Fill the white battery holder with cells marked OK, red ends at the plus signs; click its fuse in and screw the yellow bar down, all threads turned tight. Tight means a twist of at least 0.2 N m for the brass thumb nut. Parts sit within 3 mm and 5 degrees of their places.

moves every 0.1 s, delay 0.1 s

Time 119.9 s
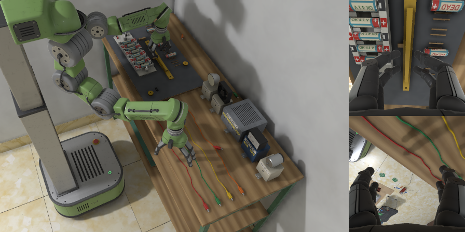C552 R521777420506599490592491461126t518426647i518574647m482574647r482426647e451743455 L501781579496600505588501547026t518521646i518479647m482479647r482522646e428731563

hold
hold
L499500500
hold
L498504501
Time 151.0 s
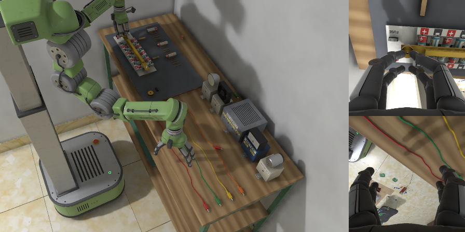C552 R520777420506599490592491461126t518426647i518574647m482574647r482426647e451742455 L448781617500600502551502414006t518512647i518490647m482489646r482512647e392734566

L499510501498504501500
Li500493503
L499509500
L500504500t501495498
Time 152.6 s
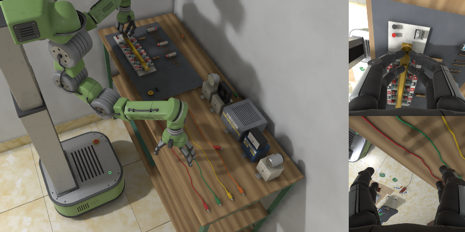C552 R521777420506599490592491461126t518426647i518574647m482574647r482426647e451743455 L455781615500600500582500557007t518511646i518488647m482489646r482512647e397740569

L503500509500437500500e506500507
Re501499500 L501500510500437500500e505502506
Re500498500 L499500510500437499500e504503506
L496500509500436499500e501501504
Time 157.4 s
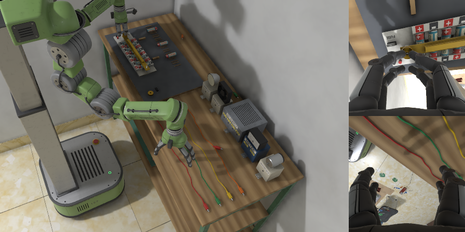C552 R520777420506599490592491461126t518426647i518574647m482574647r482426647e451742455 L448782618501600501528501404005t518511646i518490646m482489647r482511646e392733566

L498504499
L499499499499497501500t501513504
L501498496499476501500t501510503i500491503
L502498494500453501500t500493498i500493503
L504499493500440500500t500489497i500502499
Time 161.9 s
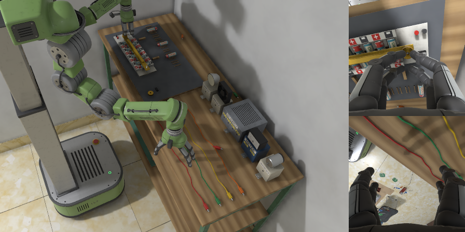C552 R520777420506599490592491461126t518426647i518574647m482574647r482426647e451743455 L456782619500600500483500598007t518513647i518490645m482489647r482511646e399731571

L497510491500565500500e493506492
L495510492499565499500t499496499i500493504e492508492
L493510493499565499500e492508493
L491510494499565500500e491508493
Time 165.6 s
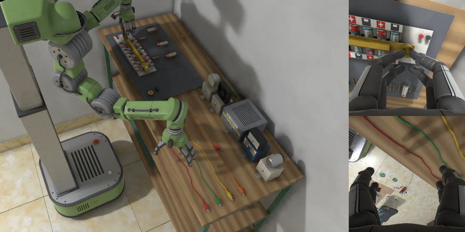C552 R520777420506599490592491461126t518426647i518574647m482574647r482426647e451743455 L455781622501600500432501573007t519511647i518488647m482489647r482511646e400741573

L490499503500438500500e496500499
L490501501500439500500e495499497
L490503499500442500500
L493506499500462500500
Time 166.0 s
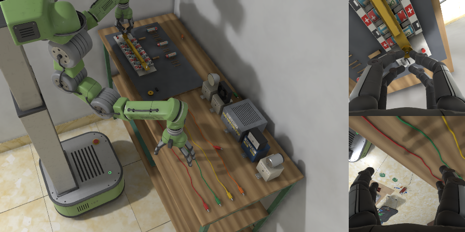C552 R520777420506599490592491461126t518426647i518574647m482574647r482426647e451742455 L452781623501600500400501493007t519511647i518488647m482489647r482511646e398741572

L497510499500489500500
L502510501500522501500
L506510501500547501500
L508510500500560501500i500499502
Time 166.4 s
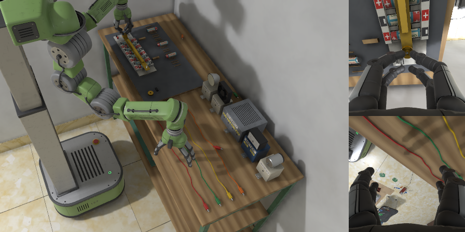C552 R520777420506599490592491461126t518426647i518574647m482574647r482426647e451742455 L451782623501600501404501472007t519512646i518489645m482489647r482511646e398743572

L508510498500563501500t500498500
L507510496500563501500
Re500501500 L506510494500564501500i500498503e500491496
L505510493500564500500t499497500
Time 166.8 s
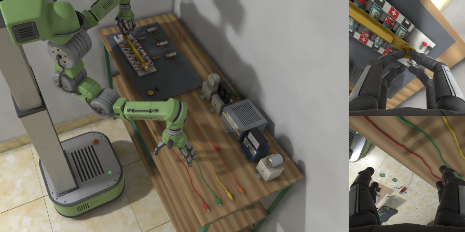C552 R520777420506599490592491461126t518426647i518574647m482574647r482426647e451742455 L455782623501600500416501554007t519513647i518489645m482489647r482511646e399739573

L503510492500564500500
L501510491500564500500i500497503
L500510491500564500500i500497503
L497511491500563499500t499497499
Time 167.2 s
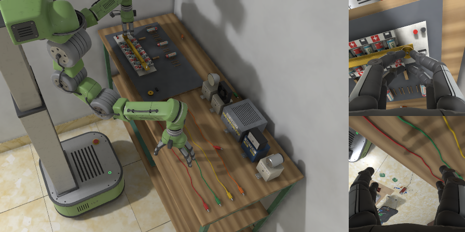C552 R520777420506599490592491461126t518426647i518574647m482574647r482426647e451742455 L456782619500600500488500599007t519512647i518489646m482489647r482511646e399734571

L495511491499564499500t499497499e491503491
L494511492499564500500i500497504e491507492
L492511493499564500500e491507492
L491511495499564500500e490507492
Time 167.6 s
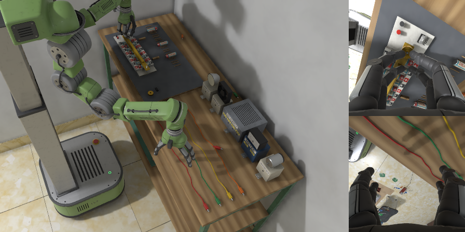C552 R520777420506599490592491461126t518426647i518574647m482574647r482426647e451742455 L455782616499600500569500573007t518512647i518489646m482489647r482511646e397733569

L490511497499564500500t500496499e491508493
L489511499498564500500i500496504e492508495
L489511502498564500500e492507496
L490511504498564500500t500497498e494505497
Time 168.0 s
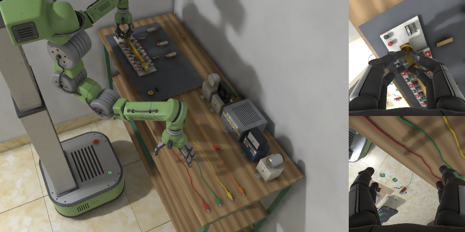C552 R520777419506599490592491461126t518426647i518574647m482574647r482426647e451743455 L452782614499600502600501493006t518512647i518490646m482489647r482511646e394734566

L490511506498564501500i500494504e495504499
L492511508498565501500i500492504e498501501
L494510509498560501500
L496510506498539501500i500489505
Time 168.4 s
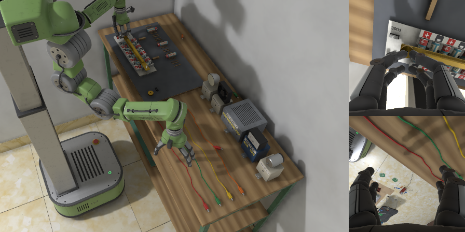C552 R520777420506599490592491461126t518426647i518574647m482574647r482426647e451742455 L448782616500600502558501419002t519511646i518493645m482489647r482511646e392734566

L497510503499517501500i500487505
Lt499497499i500486506
Li500485506
L498509500i500484506
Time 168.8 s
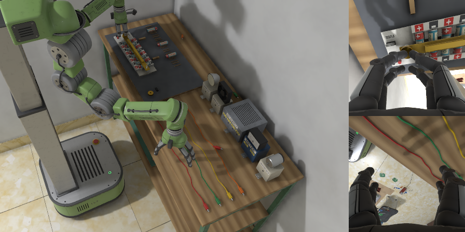C552 R520777420506599490592491461126t518426647i518574647m482574647r482426647e451742455 L448782618501600501527501404002t519511646i518494645m482489647r482511646e392733566

L498503500i500483506
L498498500499498502500t499498500i500482506e503502502
L499498499499484502500i500482506e503505502
L500499496499469501500t500502501
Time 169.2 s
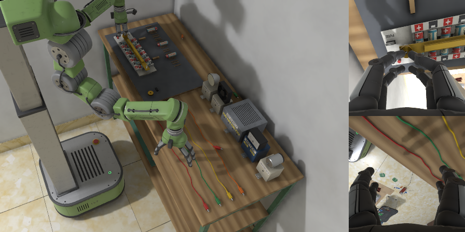C552 R520777420506599490592491461126t518426647i518574647m482574647r482426647e451743455 L448781617500600501531501405007t518509646i518486648m482489647r482511646e392733566

L501500495499460500500i500491502
L503499495500458500500i500508497
L504501495500458500500i500512496
L504503496500461500500i500511496
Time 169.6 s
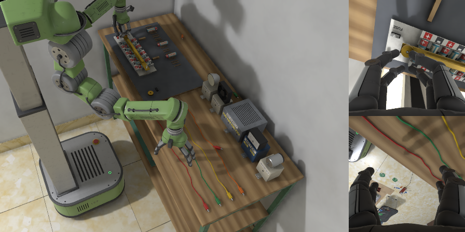C552 R520777420506599490592491461126t518426647i518574647m482574647r482426647e451743455 L449781616499600500577501436015t518511646i518480650m482489647r482511646e393736566

L502506498500474500500
L500509499t501501500
L499512500i500503499
L498515500499502501500i500504499
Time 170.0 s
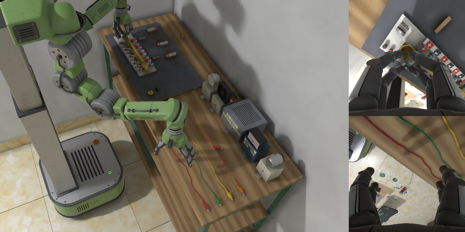C552 R520777420506599490592491461126t518426647i518574647m482574647r482426647e451743455 L450782615500600501592500462009t518510646i518485647m482489647r482511646e393739566

L497515501498512501500t501502502i500505499
L495515502498522501500t502503502i500506499
L494515504498530502500i500507499
L494515504498533502500t501504503
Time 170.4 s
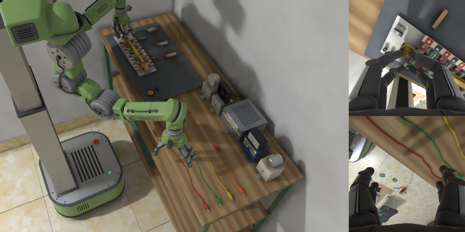C552 R520777419506599490592491461126t518426647i518574647m482574647r482426647e451743455 L450782615501600502583500445009t519510645i518485647m482489647r482511646e393739566

L495515505498534502500i500508499
L495515505498534502500t500504503i500509499
L496515505498535503500i500510498
L496516504498533503500t499504503
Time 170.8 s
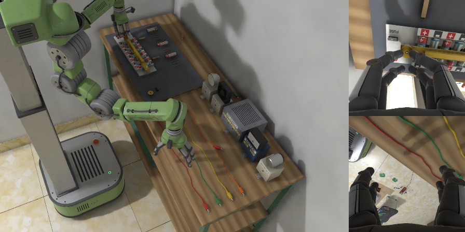C552 R520777420506599490592491461126t518426647i518574647m482574647r482426647e451743455 L448782616502600502555501417010t520511646i518485648m482489647r482511646e392737566

L497516502498522503500i500510497
Lt498504503i500511497
hold
Li500512496
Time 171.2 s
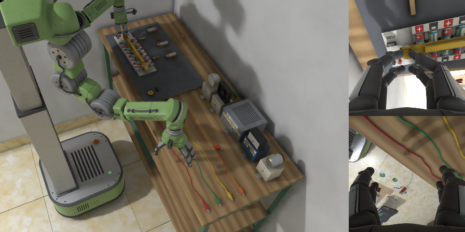C552 R520777420506599490592491461126t518426647i518574647m482574647r482426647e451743455 L448782618503600502528501404008t519510646i518486648m482489647r482511646e392735566

Lt498505503
Li500512496
hold
Lt499506504i500513495
hold
Lt499507504i500512495m500498500r500501500
L496510498t500514503i500507495m500493500r500507500
L496501499t500523503i500500495m500488500r500512500
L497495498t500530502i500493496m500485500r500515500
L498489497t500524501i500488499r500512500
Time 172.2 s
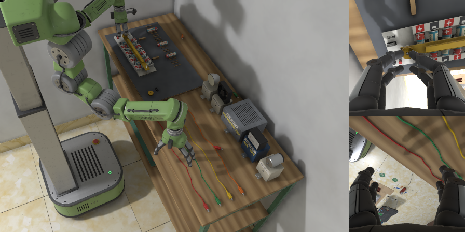C552 R520777420506599490592491461126t518426647i518574647m482574647r482426647e451743455 L448782618502600501528501404008t518511646i518487647m482486647r482514646e392734566

L505487485501502499500t500502498i500486502
L514493467502504496500t500492498i500490503
L521498455502505494500
L524499452502505493500
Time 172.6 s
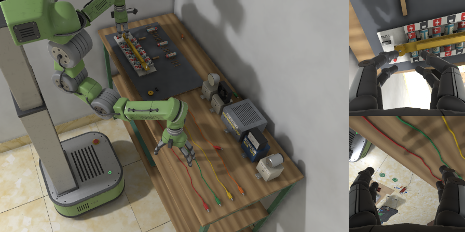C552 R520777420506599490592491461126t518426647i518574647m482574647r482426647e451743455 L449778614502600501526501404043t518535648i518476645m482473647r482527646e391733563

L524499452501505492500t500498500
L523500453501505492500
L523500453500504492500
L523499453500504493500
